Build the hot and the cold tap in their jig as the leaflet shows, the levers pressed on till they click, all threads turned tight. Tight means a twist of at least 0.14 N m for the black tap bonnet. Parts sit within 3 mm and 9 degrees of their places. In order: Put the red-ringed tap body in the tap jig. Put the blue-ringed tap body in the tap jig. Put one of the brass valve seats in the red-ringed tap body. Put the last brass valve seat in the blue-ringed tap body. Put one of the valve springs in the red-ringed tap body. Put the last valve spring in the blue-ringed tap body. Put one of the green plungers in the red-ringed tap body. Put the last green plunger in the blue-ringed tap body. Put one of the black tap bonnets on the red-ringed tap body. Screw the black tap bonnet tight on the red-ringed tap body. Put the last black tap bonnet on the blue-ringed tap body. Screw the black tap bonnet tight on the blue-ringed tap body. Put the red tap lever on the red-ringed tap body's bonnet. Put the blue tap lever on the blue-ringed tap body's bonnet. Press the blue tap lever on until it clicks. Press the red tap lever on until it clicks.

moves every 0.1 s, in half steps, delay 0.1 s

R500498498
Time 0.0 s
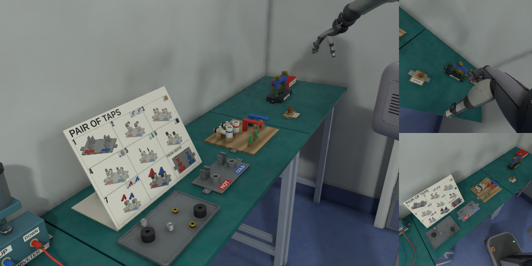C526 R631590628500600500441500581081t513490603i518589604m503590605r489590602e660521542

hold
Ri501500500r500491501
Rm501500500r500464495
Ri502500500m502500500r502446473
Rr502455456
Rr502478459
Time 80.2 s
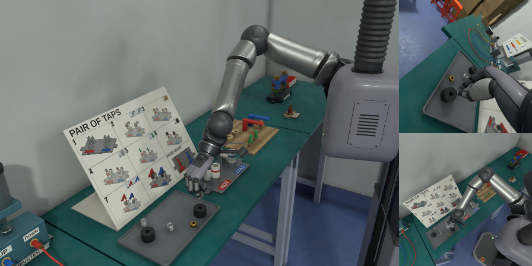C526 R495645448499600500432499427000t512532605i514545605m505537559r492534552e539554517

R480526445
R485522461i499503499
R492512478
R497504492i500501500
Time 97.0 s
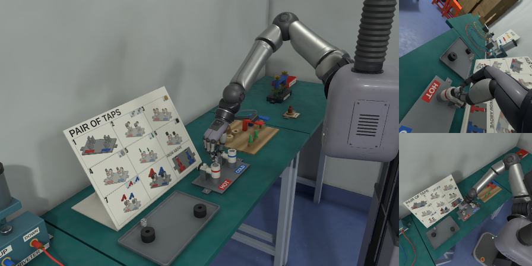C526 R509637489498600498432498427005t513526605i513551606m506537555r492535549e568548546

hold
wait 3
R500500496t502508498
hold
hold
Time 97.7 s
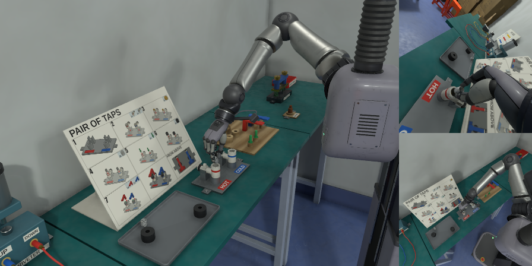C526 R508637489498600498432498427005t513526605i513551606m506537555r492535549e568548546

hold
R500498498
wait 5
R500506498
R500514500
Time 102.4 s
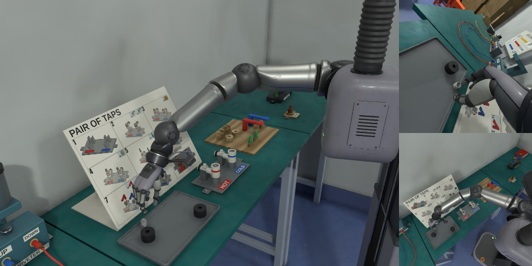C526 R461649443501600500438500422015t513520605i513558605m505537563r492534555e531578504

R483504481
R496500494
R500498500500500500500
hold
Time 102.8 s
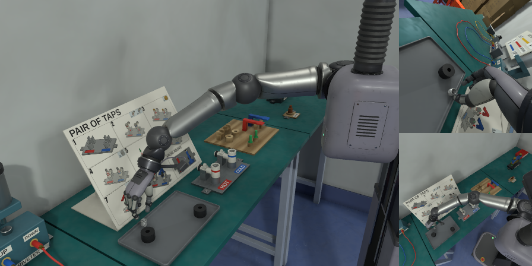C526 R457650439500600500438500421015t513520605i513558605m505537563r492534555e530583495

hold
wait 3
R502498502
hold
hold
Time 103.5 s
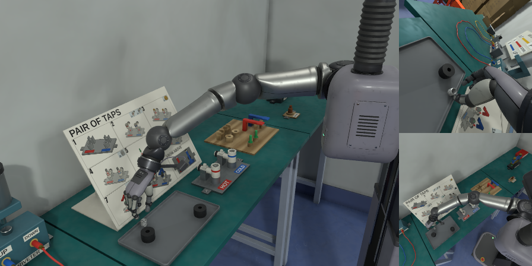C526 R457650440500600500438500421015t513520605i513558605m505537563r492534555e530583495

hold
hold
R502498498
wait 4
R502498500
hold
hold
R504512498
R504526496
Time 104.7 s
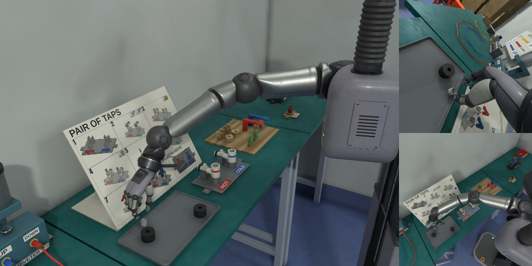C526 R457650440500600500438500421015t513520605i513558605m505537563r492534555e530583496

R504534496
R504532498
R504520498
R502510500
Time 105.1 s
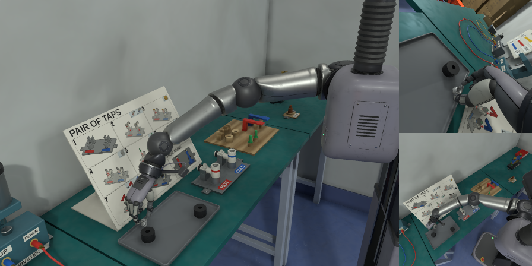C526 R458655439500600500438500421015t513520605i513558605m505537563r492534555e531587494

hold
hold
hold
Rt500505500i500496500
Rt500506500i500495500
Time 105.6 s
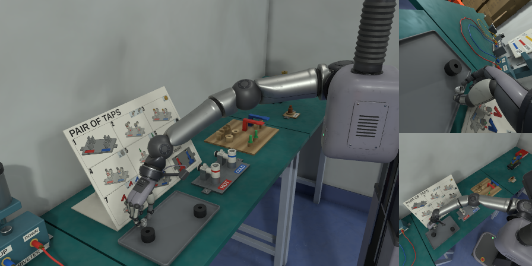C526 R458656439500600500438500421015t513521605i513558605m505537563r492534555e531588494

Rt500506500i500495500
Rt500506500i500494500
Rt500506500i500494500
Rt500503499i500497499
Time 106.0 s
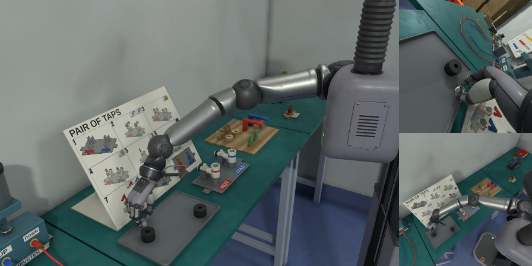C526 R458656439500600500438500421006t513526605i513553606m505537563r492534555e531588494

Rt500506498i501494498m500500498r500500499
Rm500500497r500500497
Rt500509498i501492498
Rm500500497
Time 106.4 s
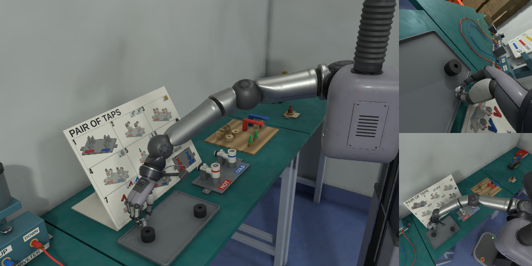C526 R458656439500600500438500421005t513527605i513552606m505537561r492534553e531587494

Rt501507498i501493498r500500498
Rm500500497r500501498
Ri501494498
hold
R502494500
R502474500
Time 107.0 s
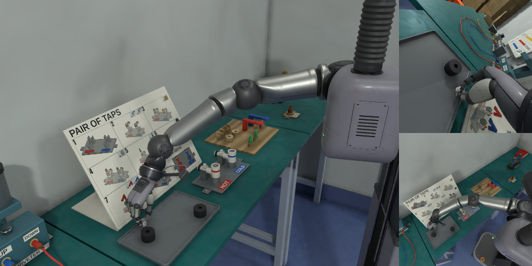C526 R458656439500600500438500421005t513527605i513552605m505537557r492535550e531588494

R506450506
R522436521
R539434541
R559446564e521428603
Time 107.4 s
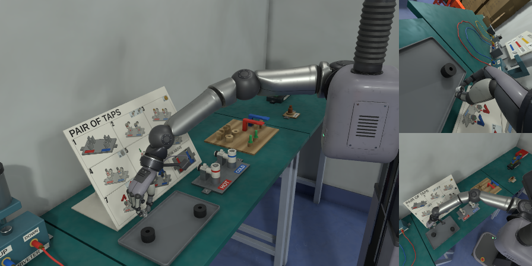C526 R459648442500600500438500421005t513528605i513553605m505537557r492535550e531581498

R574462579
R582472584500498500500
R582478586
R582478586t501507498i501493498
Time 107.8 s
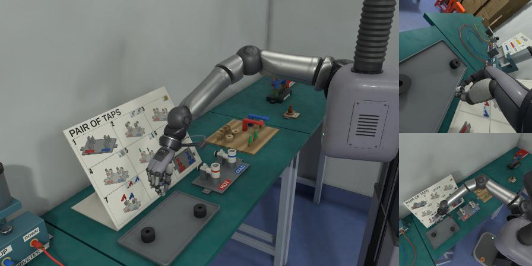C526 R472641456499600500438500421005t513528605i513553605m505537557r492535550e536568517

R582478586t501508498i501492498
R582478586498500500500
R582478588m500500499r500500499e582480588
R582478588e590490586
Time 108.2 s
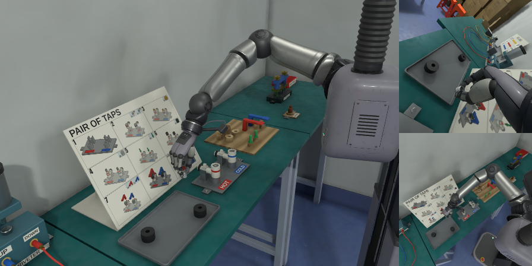C526 R487637472499600499438499421005t513528605i513552606m505537557r492535550e547559533

R582480588e598496581
R580484587e604506575
R580490587e609516568
R580496589e615532562
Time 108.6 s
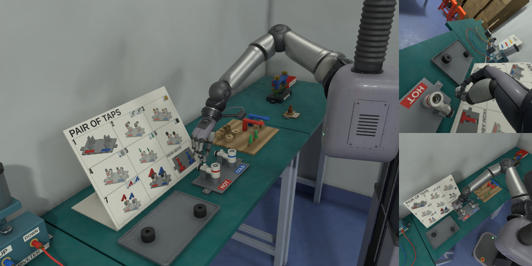C526 R501634488499600499438498421005t513528605i513552606m505537556r492535549e565558548

R580500589
R576502583
R569502575
R556504558
